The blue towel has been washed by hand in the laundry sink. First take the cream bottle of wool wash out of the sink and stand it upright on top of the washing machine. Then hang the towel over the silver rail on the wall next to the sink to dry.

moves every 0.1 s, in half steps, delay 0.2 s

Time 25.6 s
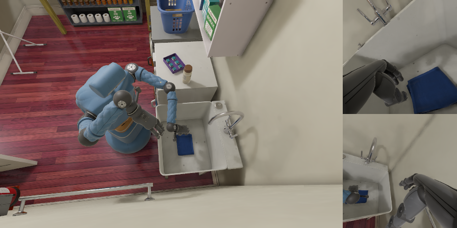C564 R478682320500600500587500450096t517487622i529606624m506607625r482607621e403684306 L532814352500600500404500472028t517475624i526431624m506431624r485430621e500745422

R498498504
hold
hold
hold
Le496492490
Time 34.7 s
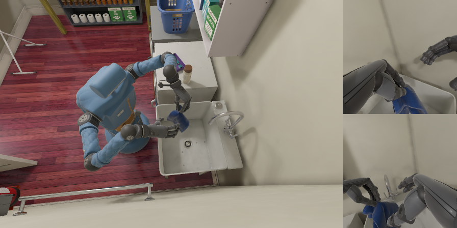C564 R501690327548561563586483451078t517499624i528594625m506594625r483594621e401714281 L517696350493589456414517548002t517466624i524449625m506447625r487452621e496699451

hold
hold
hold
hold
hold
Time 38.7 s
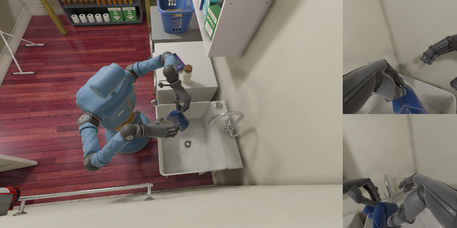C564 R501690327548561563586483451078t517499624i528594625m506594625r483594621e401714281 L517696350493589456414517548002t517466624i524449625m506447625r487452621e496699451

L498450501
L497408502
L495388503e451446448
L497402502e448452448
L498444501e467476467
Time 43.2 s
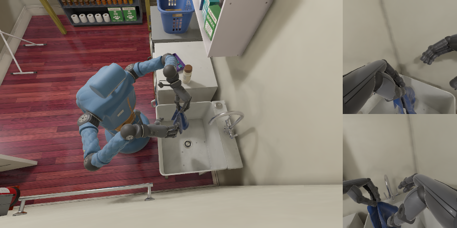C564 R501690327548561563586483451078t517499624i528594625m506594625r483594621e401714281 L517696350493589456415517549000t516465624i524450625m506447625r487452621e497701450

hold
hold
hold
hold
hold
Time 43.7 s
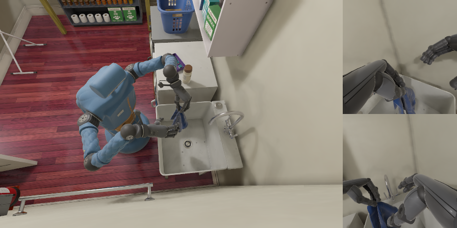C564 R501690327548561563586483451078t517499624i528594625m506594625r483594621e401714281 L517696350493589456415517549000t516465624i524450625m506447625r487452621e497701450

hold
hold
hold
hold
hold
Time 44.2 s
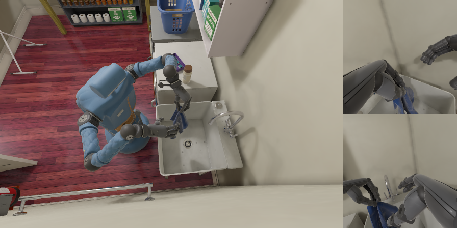C564 R501690327548561563586483451078t517499624i528594625m506594625r483594621e401714281 L517696350493589456415517549000t516465624i524450625m506447625r487452621e497701450

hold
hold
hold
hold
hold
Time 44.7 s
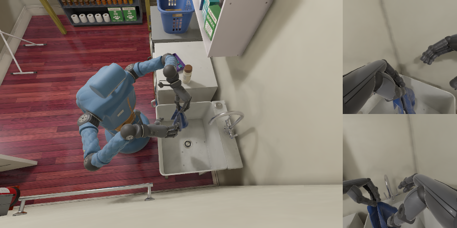C564 R501690327548561563586483451078t517499624i528594625m506594625r483594621e401714281 L517696350493589456415517549000t516465624i524450625m506447625r487452621e497701450

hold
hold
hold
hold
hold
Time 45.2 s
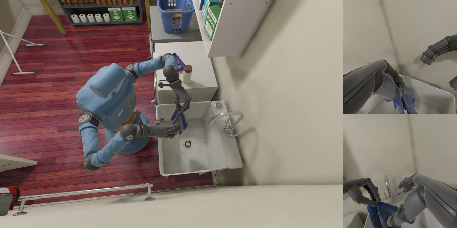C564 R501690327548561563586483451078t517499624i528594625m506594625r483594621e401714281 L517696350493589456415517549000t516465624i524450625m506447625r487452621e497701450

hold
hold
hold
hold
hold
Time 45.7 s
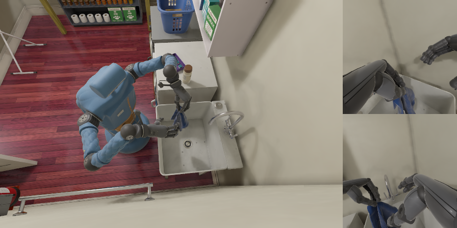C564 R501690327548561563586483451078t517499624i528594625m506594625r483594621e401714281 L517696350493589456415517549000t516465624i524450625m506447625r487452621e497701450

R504504510t500501500i500498500m500497500r500497500
R512514519t500503500i500496500m500495500r500495500
R523526533i500496500 L499498503
R531534542i500496500m500495500r500495500
R537542550t500502500i500496500m500495500r500495500
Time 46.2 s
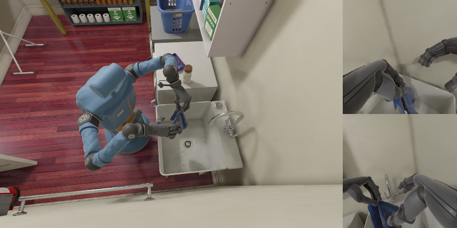C564 R503693331548561563586483451072t517502624i528590625m506590625r484590621e403715282 L517696350493589456415517549000t516465624i524450625m506447625r487452621e497701450

R539544551t500502500i500496500m500495500r500495500
R537540550t500502500i500495500m500495500r500495500
R530536543t500502500i500495500m500495500r500495500 L497496502
R519526530t500502500i500495500m500495500r500495500
R510516520t500502500i500495500m500495500r500495500
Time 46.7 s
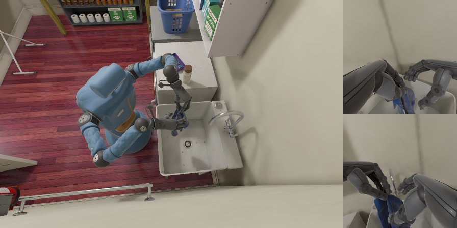C564 R514705344548561563586483452062t517504624i527584625m506583625r484583621e412718287 L517696350493589456414517549000t516465624i524450625m506447625r487452621e497701450

R505506511t499502500i500495500m500495500r500495500
Rt499503500i500495500m500495500r500495500
Ri500495500m500495500r500495500
Rt500503500i500495500m500495500r500495500
Rt500503500i499495500m500495500r500495500
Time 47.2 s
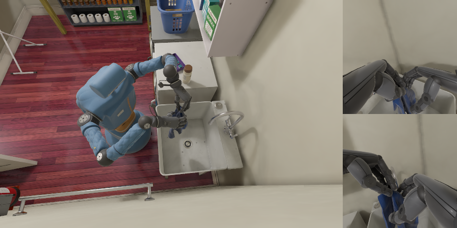C564 R516707346548561563586483451052t516508624i526577625m506576625r485576621e414718288 L517696350493589456415517549000t516465624i524450625m506447625r487452621e497701450

Rt500504500i499495500m500495500r500495500
Ri499495500m500495500r500495500
Rt500505500i499494500m500495500r500495500
Rt500505500i499494500m500495500r500495500
Rt500506500i499494500m500495500r500495500
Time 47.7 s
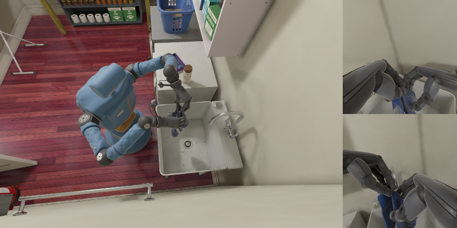C564 R516707346548561563586483451040t517512624i526569625m506568625r486568621e414718288 L517696350493589456414517549000t516465624i524450625m506447625r487452621e497701450

Rt500507500i499494500m500495500r500495500
Rt500507500i499494500m500495500r500495500
Rt500508500i499494500m500495500r500495500
Rt500508500i499494500m500495500r500495500
Rt500508500i499493500m500495500r500495500
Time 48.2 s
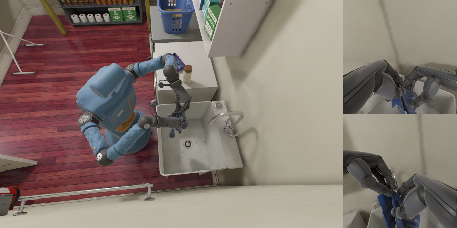C564 R516707346548561563586483451022t517522624i525560625m506561625r486561621e414718288 L517696350493589456414517549000t516465624i524450625m506447625r487452621e497701450

Rt500508500i499493500m500494500r500495500
Rt500508499i499493499m500494500r500494500
Rt500508499i499492498m500494499r500494500
Rt500508499m500494499r501494500
Rt500504499i500497499m500498499r500495500
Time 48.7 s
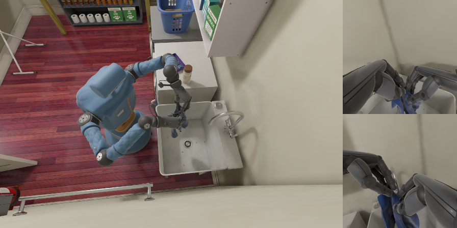C564 R516707346548561563586483451006t516530624i524553626m506553625r487553621e414718288 L517696350493589456415517549000t516465624i524450625m506447625r487452621e497701450

Rt502517495i499489496m500495498
Rt503530488i498481492m500491495
Rt505538483i498476489m500488494
Rt505537483
Rt505537483 Li500505499
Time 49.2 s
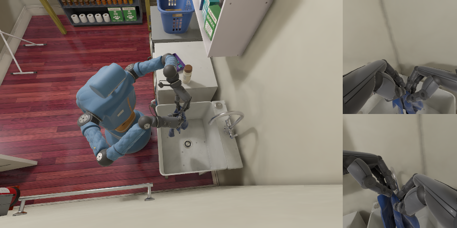C564 R516707346548561563586483451002t516532624i524551625m506551625r487548621e414718288 L517696350493589456415517549000t516465624i524450625m506447625r487452621e497701450

Rt505538483i498477489m500488494
hold
Lt501491498m500504499
Rt506538482m500487493 Li500504499
hold
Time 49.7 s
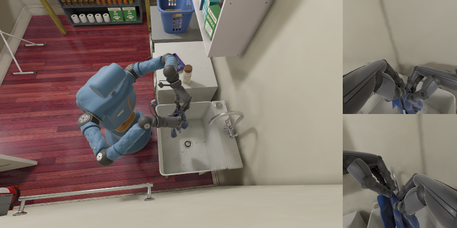C564 R516707346548561563586483451001t516533624i524551625m506551625r487548621e414718288 L517696350493589456415517549000t516466624i524451624m506448625r487452621e497701450

Lm500504498
Li500505498
hold
hold
hold
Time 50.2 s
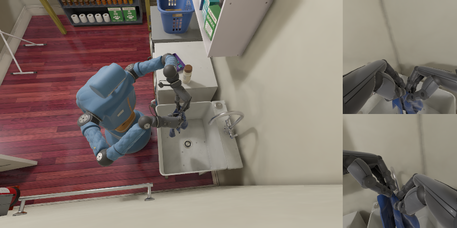C564 R516707346548561563586483451001t516533624i524551625m506551625r487548621e414718288 L517696350493589456414517549000t516466624i524451624m506448626r487452621e497701450

hold
hold
hold
hold
hold
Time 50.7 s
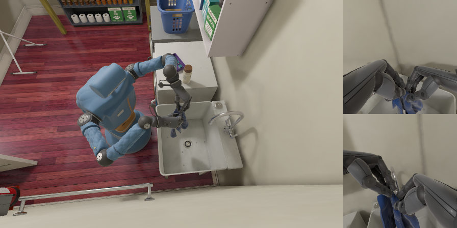C564 R516707346548561563586483451001t516533624i524551625m506551625r487548621e414718288 L517696350493589456414517549000t516466624i524451624m506448626r487452621e497701450

hold
hold
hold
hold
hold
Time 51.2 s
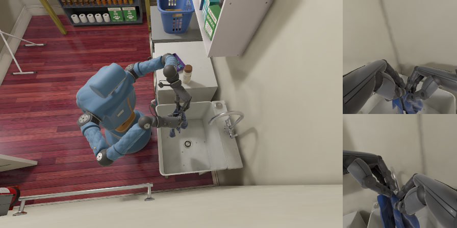C564 R516707346548561563586483451001t516533624i524551625m506551625r487548621e414718288 L517696350493589456415517549000t516466624i524451624m506448626r487452621e497701450

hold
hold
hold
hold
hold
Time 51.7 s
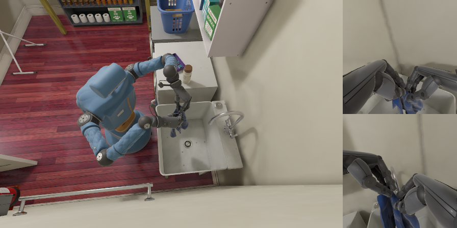C564 R516707346548561563586483451001t516533624i524551625m506551625r487548621e414718288 L517696350493589456415517549000t516466624i524451624m506448626r487452621e497701450

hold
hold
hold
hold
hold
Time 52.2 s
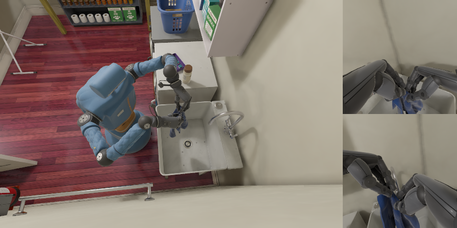C564 R516707346548561563586483451001t516533624i524551625m506551625r487548621e414718288 L517696350493589456415517549000t516466624i524451624m506448626r487452621e497701450

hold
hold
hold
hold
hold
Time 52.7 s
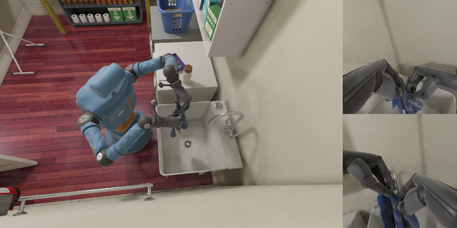C564 R516707346548561563586483451001t516533624i524551625m506551625r487548621e414718288 L517696350493589456415517549000t516466624i524451624m506448626r487452621e497701450

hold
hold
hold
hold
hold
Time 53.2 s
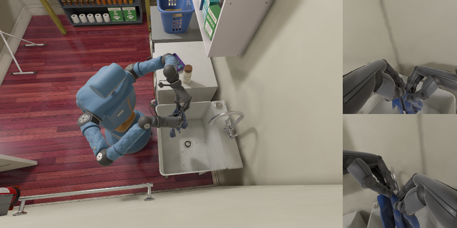C564 R516707346548561563586483451001t516533624i524551625m506551625r487548621e414718288 L517696350493589456415517549000t516466624i524451624m506448626r487452621e497701450

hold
R497494502 L497492502
R494484502e500494504 L495482503e501502487
R492470503e500484507 L493468504e501498483
R493460504e500476512 L493458504e497488481
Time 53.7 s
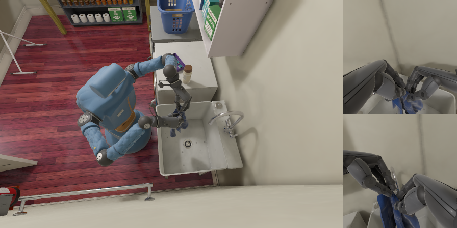C564 R516706346548561563586483451001t516533624i524551625m506551625r487548621e414717288 L517695351493589456415517549000t516466624i524451624m506448626r487452621e497701449

R495454503e500470514 L495450503499500498500e493480478
R497448502499500498500e498464515 L497446499e489476476
R498454501e498466515 L498452501e490474480
R498458501e497466514 L498454501e489470486
R497458502e497464514 L498456501e488468489
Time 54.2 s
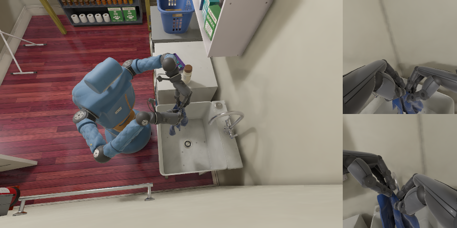C564 R515693346548561563586482452001t516533624i524551625m506551625r487548621e412708291 L516682351493589455415518549000t516466624i524451624m506448626r487452621e495695444

R497456502e497462514 L497454502e487468487
R498464501e498468511 L497462502e490472488
R498466501e498470511 L498464501e491474489
R498462501e499468513 L498460501e490470488
R497456502e499464513 L497454502e487464487
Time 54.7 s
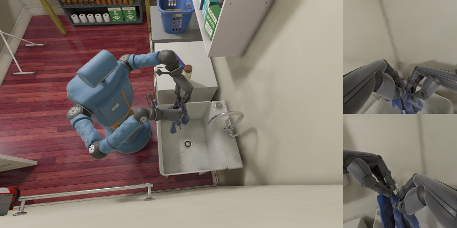C564 R515683346548561563586482452001t516533624i524551625m506551625r487548621e411698294 L517672351493589455415518549000t516466624i524451624m506448626r487452621e492686442

R497460502e499466513 L498458501e488466489
R498458501e499462513 L500456500e487466487
R500458500e499462513 L498456501e487466487
R498464501e500468512 L497462502e490468488
R498464501e500468512 L498462501e490470488
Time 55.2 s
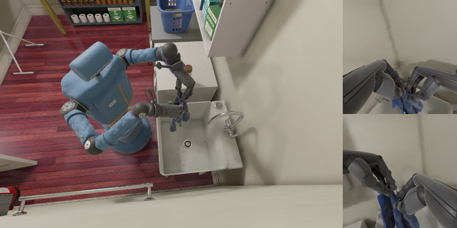C564 R515672346548561563586482452001t516533624i524551625m506551625r487548621e409687297 L517660351493589455415518549000t516466624i524451624m506448626r487452621e489677440

R500460500e500464512 L500458500e488466484
R498462501e499466510 L498460501e489470486
R498466501e501470509 L498464501e490472485
R498470501501500502500e501472509 L500468500e491474486
R498478501e500476507 L500478500e496484486
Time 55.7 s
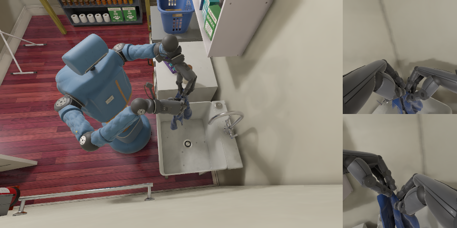C564 R516662346548561563586482452001t516533624i524551625m506551625r487548621e409677300 L517651351493589455415518549000t516466624i524451624m506448626r487452621e486669437

L499488503501498502500e496496486
R498498501 Le496500486
L498498501500500500500
hold
hold
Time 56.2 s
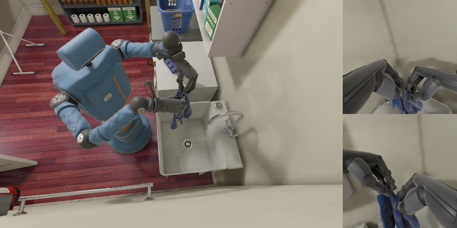C564 R516660346548561563586483451001t516533624i524551625m506551625r487548621e408674300 L518649350493589456414517549000t516466624i524451624m506448626r487452621e485667435

hold
R497496502 Lt502494498i500501500m500501499r500496500
Lt501505499i501487502m500489500r499486502
Lt501516499i502478502m500475501r498477501
Lt500519500i502477500m500479500r498477500
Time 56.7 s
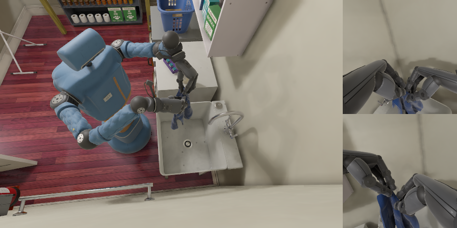C564 R516660346548561563586483451001t516533624i524551625m506551625r487548621e408674300 L517648350493589456414517549002t516466624i524449625m506446625r487448622e485667435

Lt500515500i502480499m500488499
Lm500493498r499491499
Lr499494499
hold
hold
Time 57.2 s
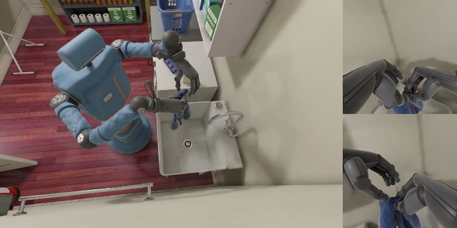C564 R516660346548561563586483452001t516533624i524551625m506551625r487548621e408674300 L517648350493589456414517549045t517484624i526423625m506423625r485424621e485667435

hold
hold
hold
hold
hold
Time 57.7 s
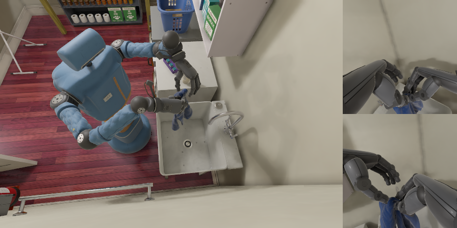C564 R516660346548561563586483452001t516533624i524551625m506551625r487548621e408674300 L517648350493589456414517549046t517485624i526422625m506422624r485422621e485667435

L497490507500502500500
L499478513499504498500
L501464523498508497500
L505450537498512497500
R493490497497502499500 L508450554498514497500
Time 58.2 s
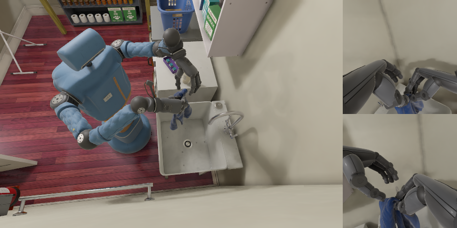C564 R516660346548561563586483452001t516533624i524551625m506551625r487548621e408674300 L518644353492589455416518551046t517485624i526422625m506422624r485422621e485665436

R487482487494506499500 L511460566497516495500
R478468473488510500500 L514472574495516496500
R472456459482514502500 L515480576496514498500
R463442445477518501500 L515488576498514497500
R458434437474522500500 L514488571498514497500
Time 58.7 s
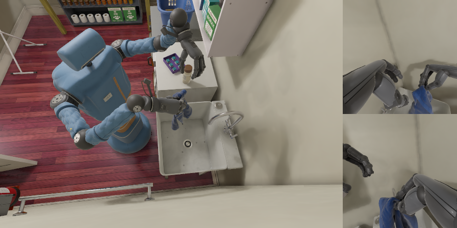C564 R512654340552566554582479447001t516534624i524551625m506551626r487548621e405669299 L522635370489588454425523562046t517485624i526422625m506422624r485422621e487662446

R453430433471524499500 L510490557498510497500
R452430431471522499500 L504492540499506498500
R453430430472522501500 L501496523499504498500
R455430429471524502500 L498496508
R456430431469524500500
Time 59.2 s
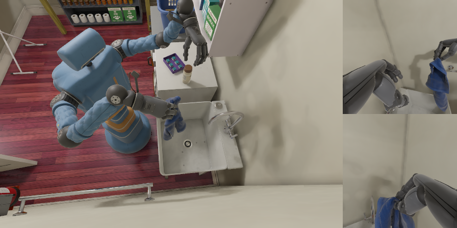C564 R501637320560576524570464438001t516534624i524552625m506552626r487548621e396656299 L525633384487587453431526567046t517485624i526422625m506422624r485422621e489664454

R454430432471524499500
R454432432471524499500
R456436431469524500500
R455440429469524500500
R455446429471522499500t506536483
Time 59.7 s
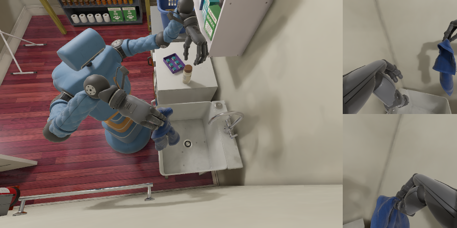C564 R490619299561578488556447437001t516535624i524552625m506552626r487548621e389645302 L525633384487587453431526568046t517485624i526422625m506422624r485422621e489664454

R455454429472522501500
R455460429474522500500
R456466431474522500500
R458472430474522500500
R459478431474520500500
